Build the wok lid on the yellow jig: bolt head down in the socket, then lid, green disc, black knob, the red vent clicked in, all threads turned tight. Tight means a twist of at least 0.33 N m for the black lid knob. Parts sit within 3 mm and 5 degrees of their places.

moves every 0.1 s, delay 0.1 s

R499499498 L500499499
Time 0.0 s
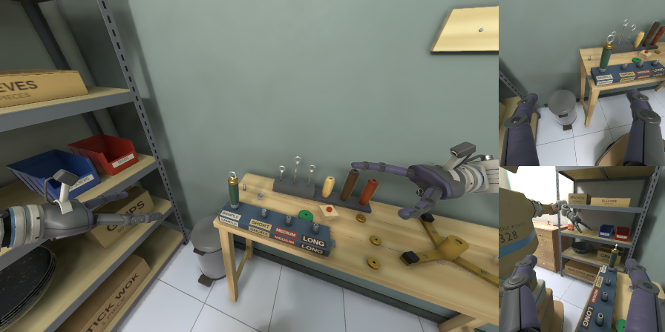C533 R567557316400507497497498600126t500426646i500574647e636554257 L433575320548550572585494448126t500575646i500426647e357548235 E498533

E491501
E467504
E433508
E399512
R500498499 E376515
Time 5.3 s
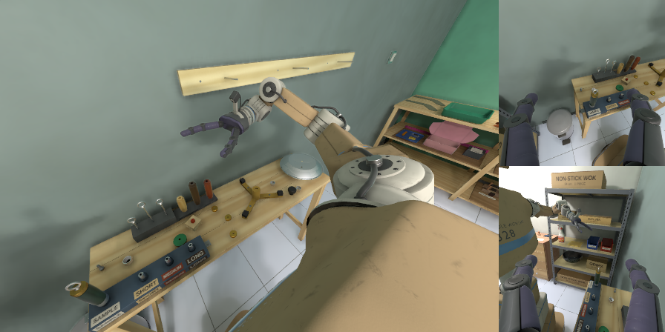C539 R472555340438507422422498562126t500426646i500574647e554555355 L382574240476550583595494531126t500575646i500426647e398552130 E448539

B539487436
B537488440
B531491450
B522494465
B512496481
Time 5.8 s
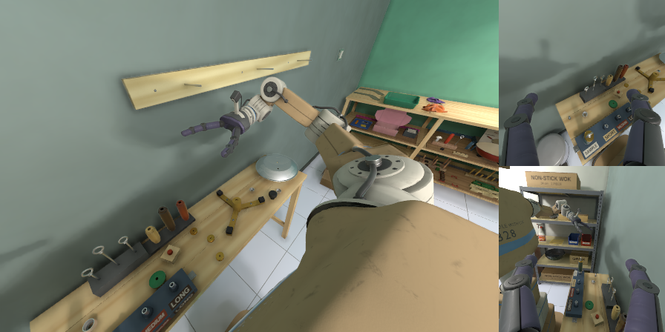C539 R472555340438507422422498562126t500426646i500574647e555555354 L382573240476550583595494531126t500575646i500426647e398551128 E448539

hold
hold
hold
hold
hold
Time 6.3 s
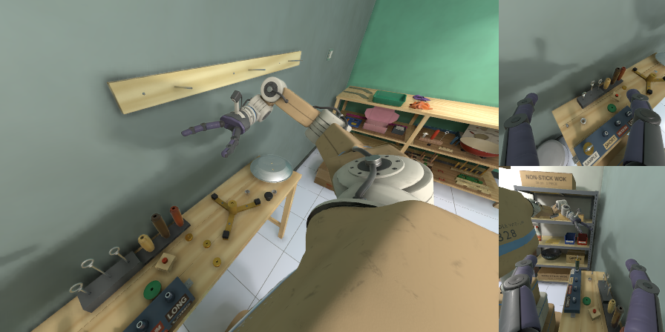C539 R472555340438507422421498562126t500426646i500574647e555555355 L382573240476550583595494531126t500575646i500426647e398551129 E448539

hold
hold
hold
hold
hold
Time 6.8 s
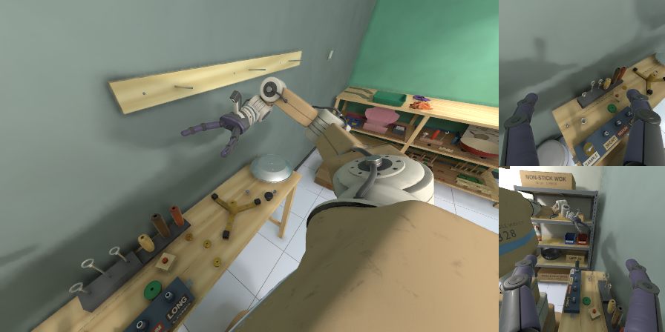C539 R472555340438507422421498562126t500426646i500574647e555555355 L382573240476550583595494531126t500575646i500426647e398552129 E448539

E502500
E519504
E549511
E583518
E608524
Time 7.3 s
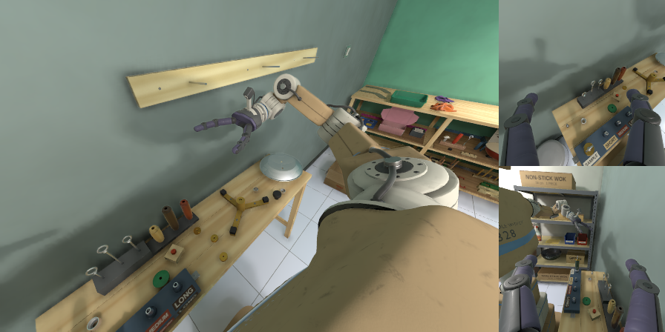C540 R484555342430507429428498570126t500426646i500574647e568554348 L384573252485550585598494521126t500575646i500426647e388551140 E454540

E615525
E602523
E572516
hold
hold
